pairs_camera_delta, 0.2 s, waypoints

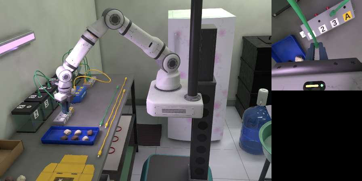R -385 111 1354, -9 88 47, 49 -38 79, 11. Base. Camera 1518, -5 -91 -41

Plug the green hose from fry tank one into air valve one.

position x=-21 y=+0 z=-4 rotation rx=+5.2 ry=+1.6 rz=+9.2 grip=-11 | base forward=+0 left=+0 turn_left=+0.0
